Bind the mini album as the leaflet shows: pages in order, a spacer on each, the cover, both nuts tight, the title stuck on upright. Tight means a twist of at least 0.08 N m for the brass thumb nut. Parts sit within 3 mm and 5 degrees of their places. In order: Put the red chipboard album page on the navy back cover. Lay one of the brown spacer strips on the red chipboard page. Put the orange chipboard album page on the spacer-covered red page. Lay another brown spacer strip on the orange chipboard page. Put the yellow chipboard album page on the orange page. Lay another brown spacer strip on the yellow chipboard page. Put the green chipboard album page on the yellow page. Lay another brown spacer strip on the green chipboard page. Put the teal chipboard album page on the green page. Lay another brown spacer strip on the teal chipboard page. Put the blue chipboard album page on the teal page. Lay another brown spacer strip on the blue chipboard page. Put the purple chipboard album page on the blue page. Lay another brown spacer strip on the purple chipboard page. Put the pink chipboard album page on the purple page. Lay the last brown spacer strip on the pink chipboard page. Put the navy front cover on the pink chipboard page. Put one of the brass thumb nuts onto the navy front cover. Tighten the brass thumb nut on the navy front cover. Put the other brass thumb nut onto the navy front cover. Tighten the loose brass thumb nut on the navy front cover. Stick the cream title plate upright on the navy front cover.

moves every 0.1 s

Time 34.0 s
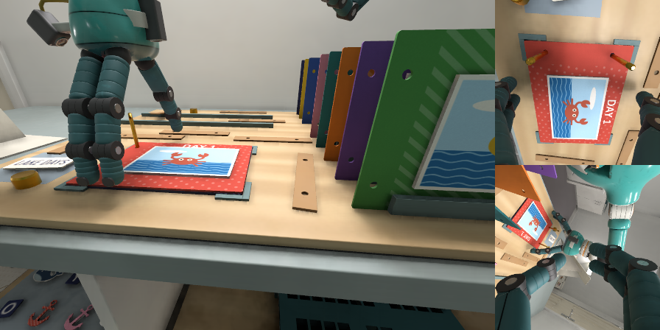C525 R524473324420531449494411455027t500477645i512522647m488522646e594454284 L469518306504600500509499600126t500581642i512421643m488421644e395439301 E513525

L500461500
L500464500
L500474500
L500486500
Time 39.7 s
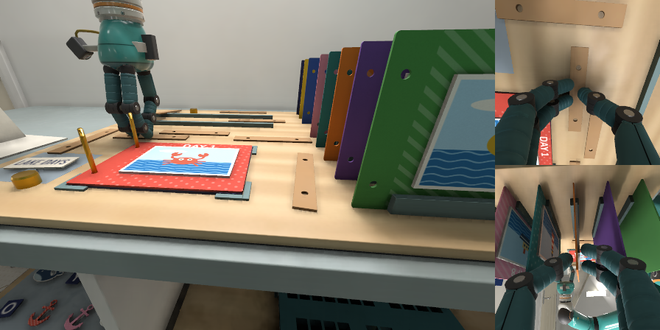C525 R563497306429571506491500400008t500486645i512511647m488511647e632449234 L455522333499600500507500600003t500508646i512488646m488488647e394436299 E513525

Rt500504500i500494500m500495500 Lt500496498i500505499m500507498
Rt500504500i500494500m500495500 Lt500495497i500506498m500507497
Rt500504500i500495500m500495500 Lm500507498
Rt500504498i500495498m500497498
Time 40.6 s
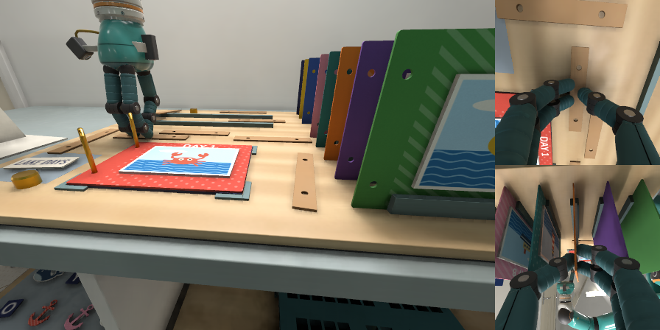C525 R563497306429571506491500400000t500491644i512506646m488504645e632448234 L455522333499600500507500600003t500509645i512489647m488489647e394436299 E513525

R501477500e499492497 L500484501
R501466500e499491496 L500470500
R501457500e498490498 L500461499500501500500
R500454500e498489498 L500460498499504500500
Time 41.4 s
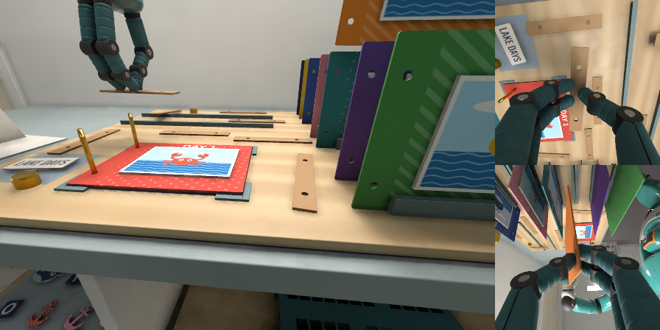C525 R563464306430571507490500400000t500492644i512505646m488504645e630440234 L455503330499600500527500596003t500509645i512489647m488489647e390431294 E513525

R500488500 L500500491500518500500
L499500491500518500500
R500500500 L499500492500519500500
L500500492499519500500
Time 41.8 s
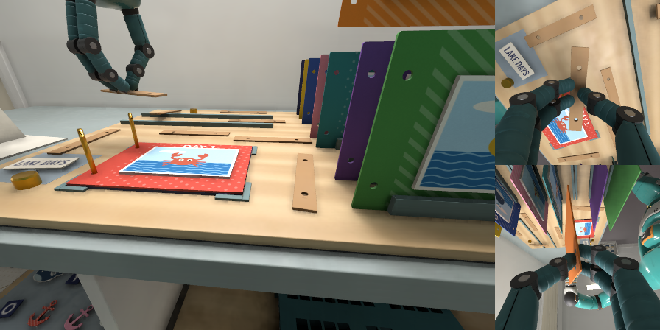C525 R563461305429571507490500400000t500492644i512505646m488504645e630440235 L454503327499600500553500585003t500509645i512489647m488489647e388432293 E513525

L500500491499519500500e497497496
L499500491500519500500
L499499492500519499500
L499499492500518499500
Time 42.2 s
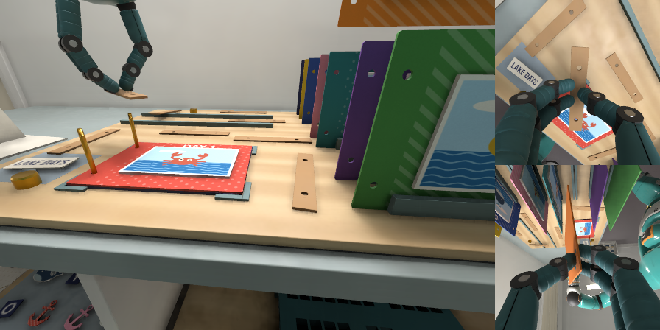C525 R563461306429570507490500400000t500492644i512505646m488504645e630440235 L454503323500600500575501567003t500509645i512489647m488489647e387432291 E513525

L499500491500518500500
L499500491500519500500
L500500492500519500500
L500499492500518500500
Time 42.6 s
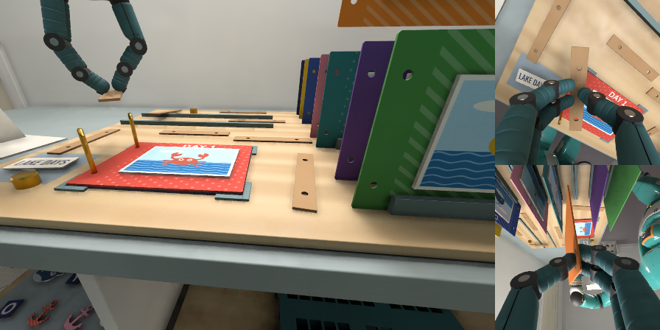C525 R563461306429570507490500400000t500492644i512505646m488504645e630440235 L454503319500600500590500543003t500509645i512489647m488489647e385433290 E513525

L499499492500519500500
L499500491500519500500
L499500491500519500500
L499500492499518500500
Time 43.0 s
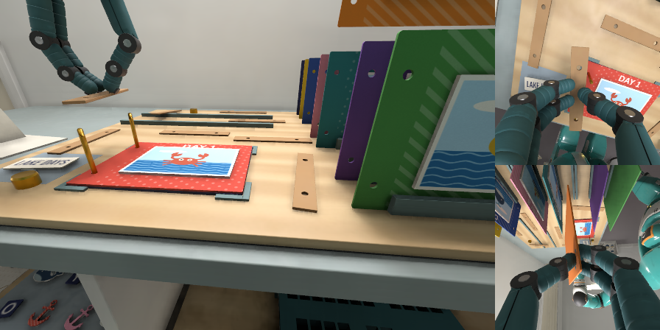C525 R563461306429570507490500400000t500492644i512505646m488504645e630440235 L453503316500600500599500516003t500509645i512489647m488489647e384434289 E513525

L500500492499518500500
L500501492500517500500e498498497
L500503495500512500500
L500506498500506500500
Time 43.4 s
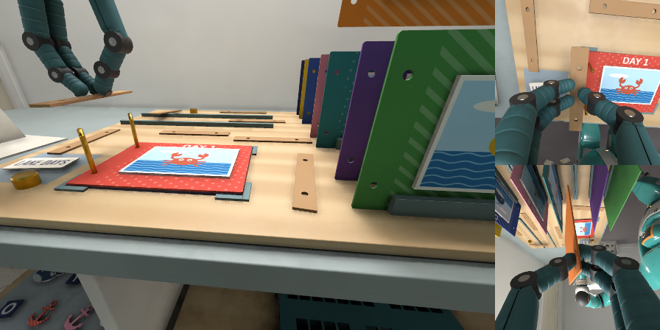C525 R563461306429570507490500400000t500492644i512505646m488504645e630440235 L453503313499600500600501493003t500509645i512489647m488489647e383434288 E513525

L500507499
L499505500
L500503500
L500501500
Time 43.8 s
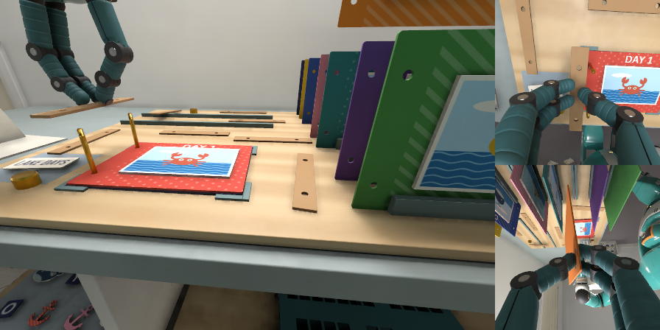C525 R563461306429570507490500400000t500492644i512505646m488504645e630440235 L453506312499600499600501491003t500509645i512489647m488489647e383434288 E513525

hold
hold
L506501497
L511503494
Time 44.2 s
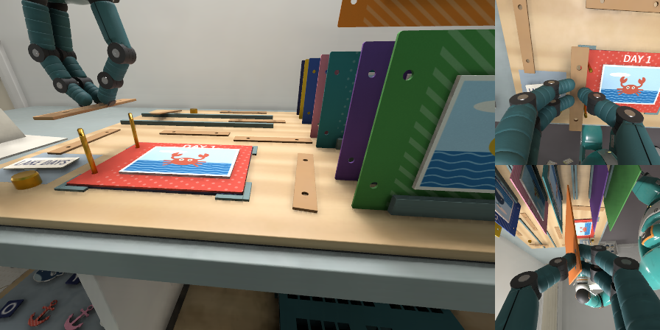C525 R563461306429571507490500400000t500492644i512505646m488504645e630440235 L455506312499600499600501491003t500509645i512489647m488489647e384434289 E513525

Ri500480489m500484492 L512503493
L509503495
L505503497
L501503499
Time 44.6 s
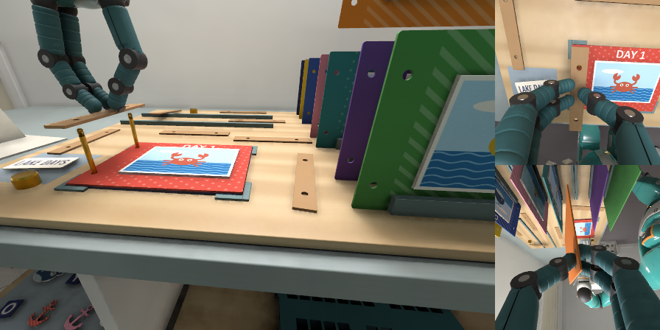C525 R563461306429570507490500400000t500492644i512505646m488505646e630440235 L458507310499600499600501491003t500509645i512489647m488489647e387433292 E513525

L500504500
L500506500
L500508500
L500509500
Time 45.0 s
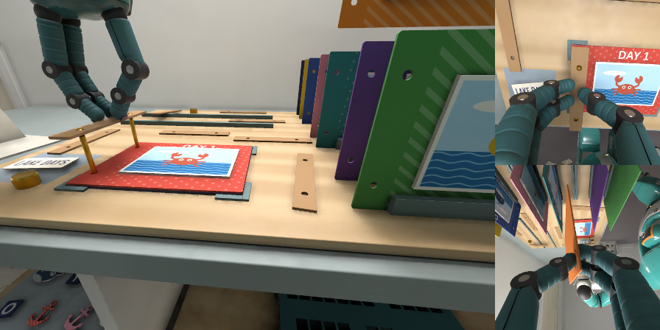C525 R563461306429570507490500400000t500492644i512505646m488505646e630440235 L458510310499600499600501491003t500509645i512489647m488489647e387434292 E513525

L500506500
hold
hold
L500510500
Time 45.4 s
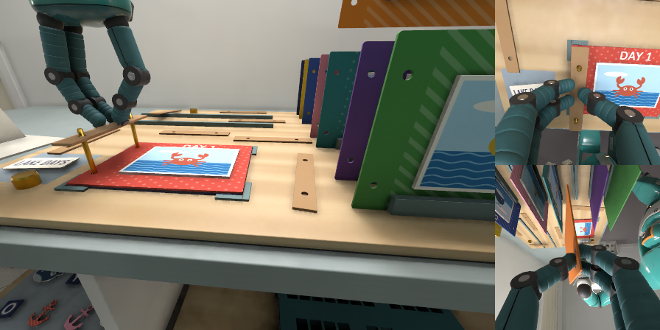C525 R563461306429570507490500400000t500492644i512505646m488505646e630440235 L458512310499600500600501491003t500509645i512489647m488489647e387434293 E513525

L500520500
L499522500e504503505
L499518500
L500510500
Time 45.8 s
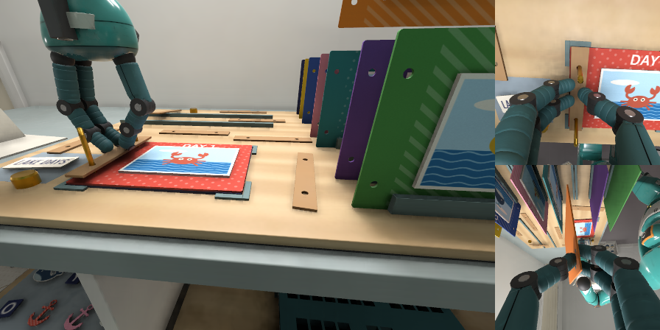C525 R563461306429570507490500400000t500492644i512505646m488505646e630440235 L458520310499600499600501491003t500509645i512489646m488489647e389436295 E513525

hold
hold
hold
R495501501497500500500 Lt500501501i500498501m500499500
R488502503492500501500 L500498500t500529507i500473505m500472505
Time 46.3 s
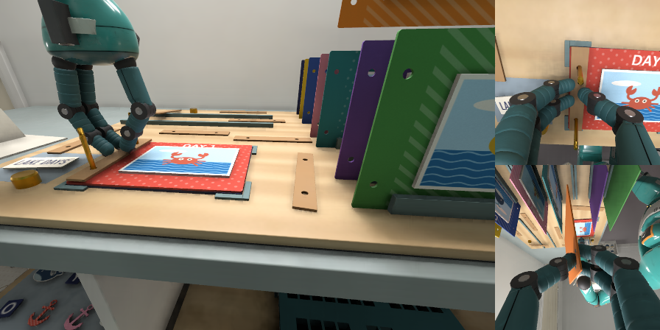C525 R562461306429571506490498400000t500492644i512505646m488505646e629440236 L458520310499600499600501491003t500509646i512489647m488489647e389436295 E513525

R480503504487501502500 L500492500t500561502i500446502m500441500
R475504505483501502500 L500483500t500559497i500440496m500439495
R473504505481501502500e486498531 L502467500500500499500t500550491i500455491m500457491
R473505505481501503500e485498530 L501454500t500525490m500479492
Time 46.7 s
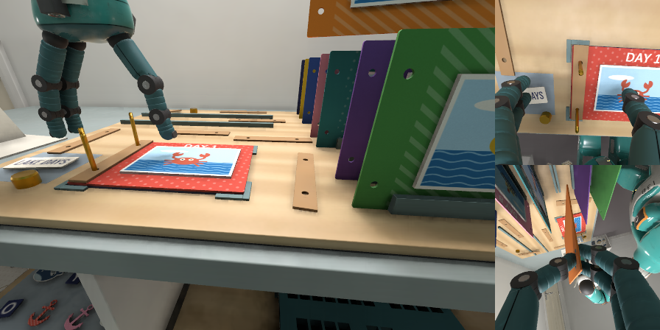C525 R552463307427568490490475404000t500492644i512505646m488505646e625440247 L458512310500600499600500491125t500571647i512429647m488428647e387434293 E513525

R472505505482501503500 L501448500499496499500
R472505505482501502500 L502447499499492498500t500506497
R473505505481501502500 L503447499499489498500
R473505505481501503500 L504447498499487498500t500499500e500494496
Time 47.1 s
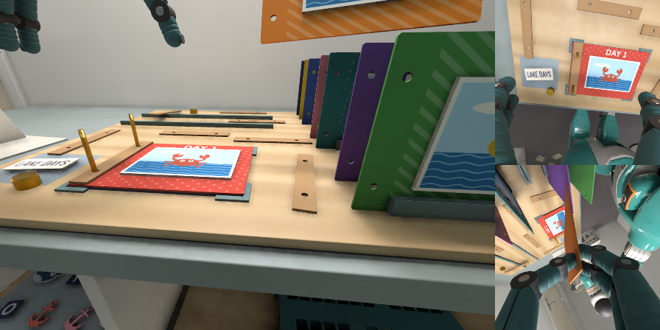C525 R540465309425560473490448415000t500492644i512505646m488505646e618441260 L459490309502600499600498501126t500583641i512420643m488420643e385430288 E513525

R473506505482501503500 L504448498499486498500t500499500e502495499
R472506505482501503500 L504453498499485497500
R472507505481501503500 L504467499500484497500
R473510505481501503500 L503483499499483497500e500501500
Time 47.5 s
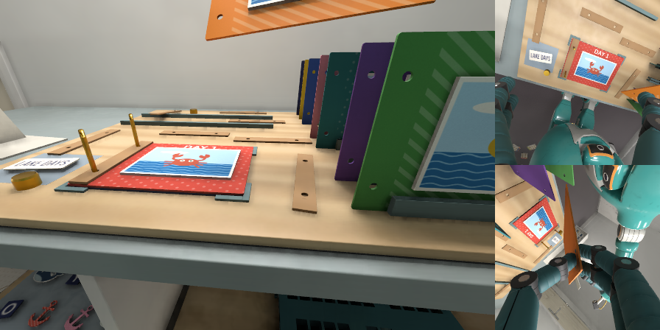C525 R528467311422547458492426433000t500492644i512505646m488505646e609445271 L461470308507600500597494524126t500582641i512419643m488419643e386427287 E513525

R473511505482501503500 L503494499499482497500
R473511504482501502500 L502499499499482497500
R473511504482502502500 L502500499500482496500
R472512504481502503500e480516517 L502500499500481496500
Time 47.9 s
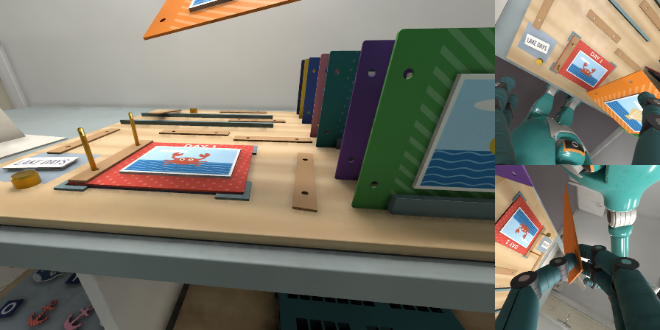C525 R516472313420531449494410456000t500492644i512505646m488505646e601452279 L462468308512599501586489549126t500583641i512419643m488419643e385428286 E513525

R472511504481501503500 L502500499499481497500
R473511504482501503500 L503501499499482497500
R473511504482501503500 L503500498500482496500
R474512504482501503500 L502500498500482496500
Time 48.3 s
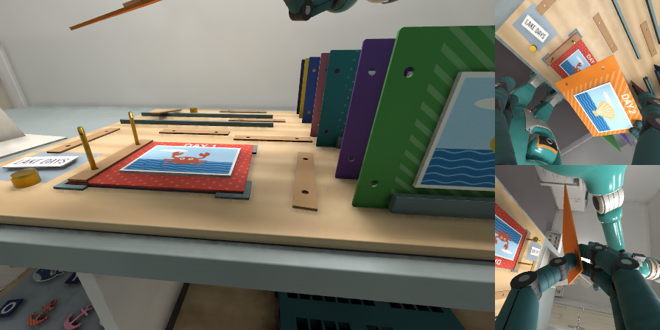C525 R504476315418512443498402483000t500492644i512505646m488505646e592460286 L463468307516599505569485571126t500583641i512419643m488419643e383429284 E513525

R478509503485501502500t500518490i500483491m500488494 L502500499500482496500
R485506502490501501500t500516491i500485492m500490495 L503501499499482497500
R492503501495501501500 L504503498499481497500
L504506498500481496500
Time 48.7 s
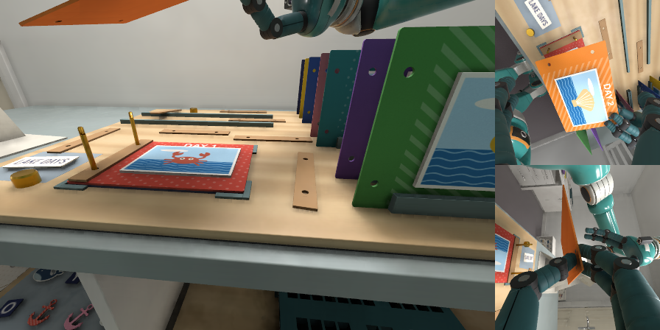C525 R497479316418500443500400499000t500492644i512506646m488505646e586466288 L464469307519598509545483588126t500583641i512419643m488419643e382429283 E513525

L505509497500482496500
R500500500500500500500 L506511497499483496500
L505509498499486497500
L503507498499489498500
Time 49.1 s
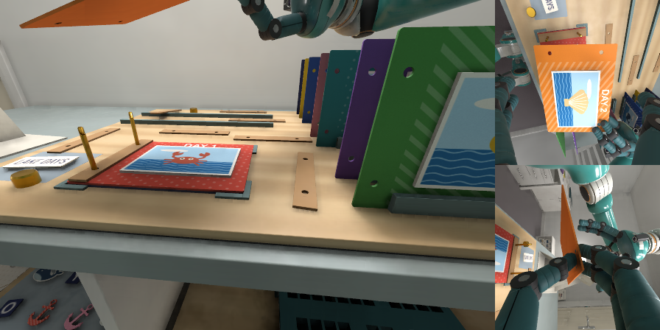C525 R497479316418500443500400500000t500492644i512506646m488505646e586466288 L467473306522597514521482596126t500583641i512419643m488419643e381430283 E513525

hold
hold
L500500500500500500500
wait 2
L502507501
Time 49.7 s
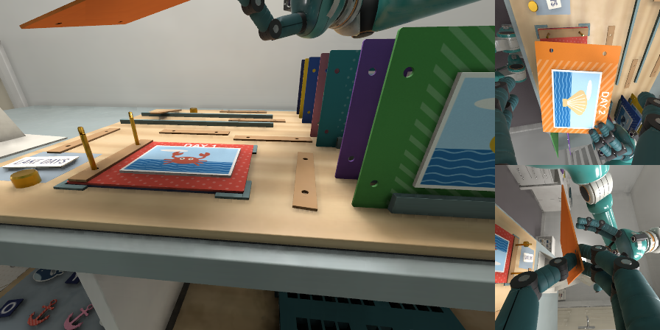C525 R497479316418500443500400499000t500492644i512506646m488505646e586466288 L467474306522596515516482597126t500583641i512419643m488419643e381430283 E513525

L504515502
L505523503500501499500
L506526503
L505522503
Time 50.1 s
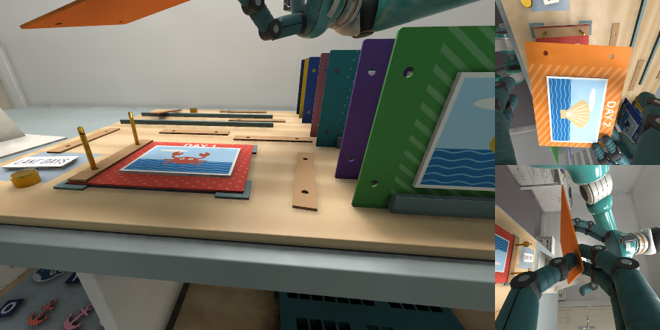C525 R497479316418500443500400499000t500492644i512506646m488505646e586466288 L469482307523596514517482597126t500583641i512419643m488419643e382432285 E513525

L504514502
L502507501
L500502500
hold
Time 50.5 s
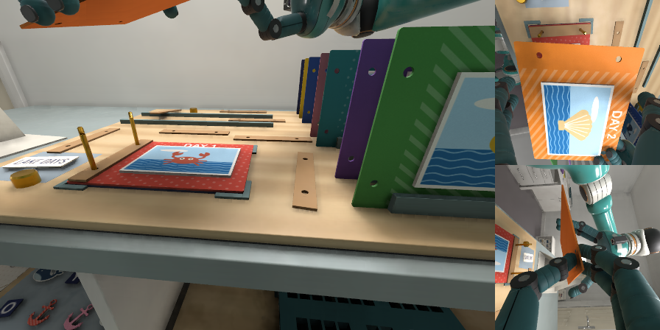C525 R497479316418500443500400499000t500492644i512506646m488505646e586466288 L470486307523596514517482597126t500583641i512419643m488419643e382433286 E513525

hold
Lt500496503i500505503m500503502
Lt500495503
Lt500495503i500506503m500504502
Lt500496503i500506502m500504503
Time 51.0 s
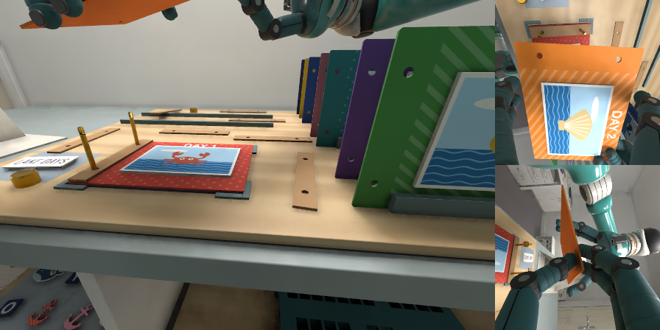C525 R497479316418500443500400499000t500492644i512506646m488505646e586466288 L470486307523596514517482597126t500578644i512424646m488422644e382433286 E513525

Lt500497502i500506501m500504503
Lt500496501i500506501m500504502
Lt500495500i500505500m500507501
Lt500496500i500504500
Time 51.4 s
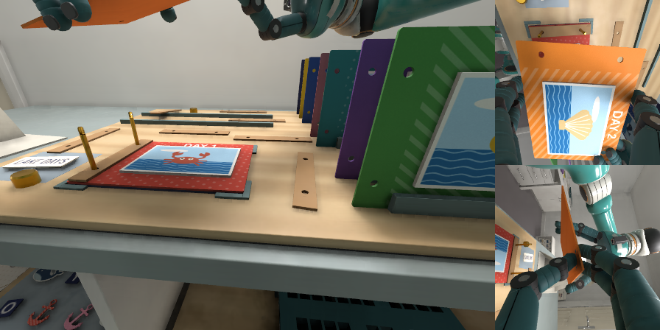C525 R497479316418500443500400499000t500492644i512506646m488505646e586466288 L470486307523596514517482597126t500573646i512431647m488428647e382433286 E513525

Lt500502500i500499500m500504500
Lt500498501i500502501m500499500
Lt500492502i500506501m500502501
Lt500488503i500510502m500507502
Lt500488503i500511503m500509503
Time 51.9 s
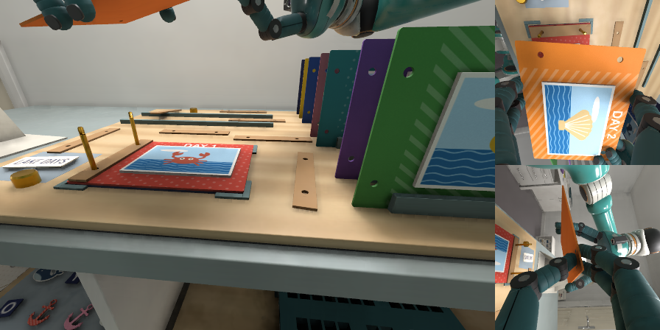C525 R497479316418500443500400499000t500492644i512506646m488505646e586466288 L470486307523596514517482597123t500571646i512432647m488431647e382433286 E513525

Lt500488503i500512503m500509503
Lm500509502
hold
Lm500508502
Rt500512494i500488494m500491496
Rt500504498i500496498m500497499
Rt500499500i500501500m500501500
Rt500498500i500502500m500502500
Rt500497500i500503500m500503500
Rt500496500i500504500m500504500
Rt500487501i500514500m500513500
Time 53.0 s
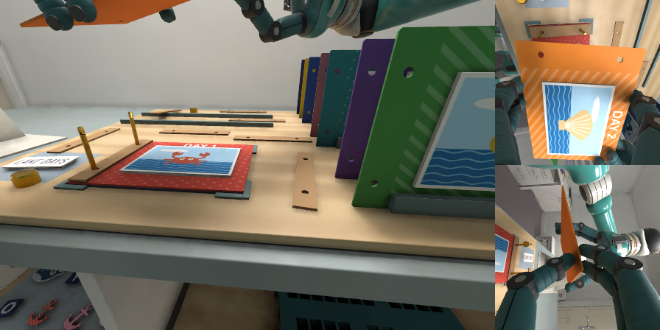C525 R497479316418500443500400499004t500488644i512509646m488509646e586466288 L470486307523596514517482597123t500571646i512432647m488431647e382433286 E513525

Rm500513500
Rt500492500
Rt500498500
hold
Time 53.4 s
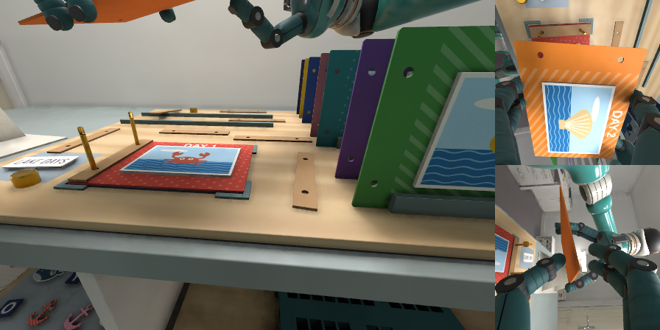C525 R497479316418500443500400499028t500477645i512522646m488522646e586466288 L470486307523596514517482597123t500571646i512432647m488431647e382433286 E513525

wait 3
R501500500
R506498504
R513495509
R522492515501500499500 L500501500
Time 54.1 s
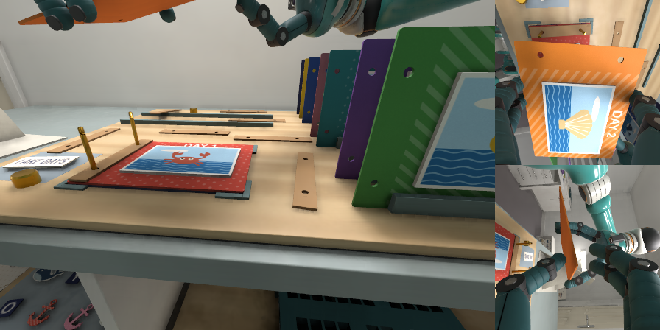C525 R500478317418500443500400499028t500477645i512522646m488522646e586466288 L470486307523596514517482597123t500571646i512432647m488431647e382433286 E513525

R528491519503500499500 L501504500499499501500
R528492519508499499500 L503515499497498505500
R525494516513499498500 L506527498495497508500
R523494515516499498500 L508536498492496511500e529497529
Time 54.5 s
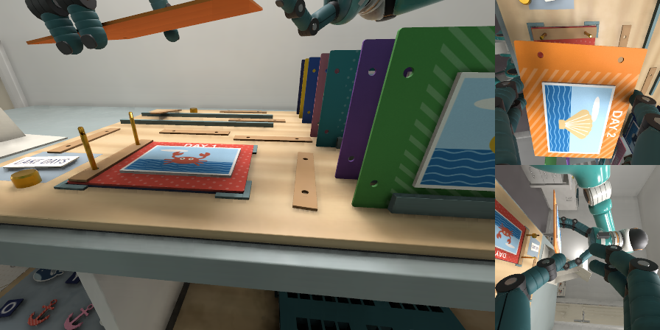C525 R512475325418509443498401488028t500477645i512522646m488522646e585462289 L471493307516598511515487598123t500571646i512432647m488431647e387432291 E513525

R522494515517499498500 L508540498491495512500e535499531
R522495514518499498500 L507535497493495511500
R521496513517499497500 L504524498495497507500
R517496510513499498500 L502511499498498503500
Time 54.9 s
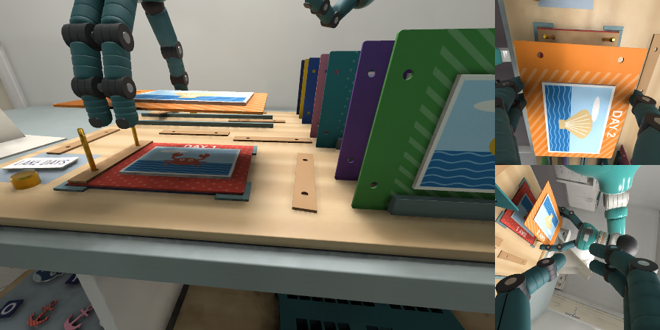C525 R521473331419526447495407463028t500477645i512522646m488522646e583457289 L474508306501600500510500600123t500571646i512432647m488431647e399433302 E513525

R511497507509499498500
R506499504505500499500 L500500500500500500500
L500500500
hold
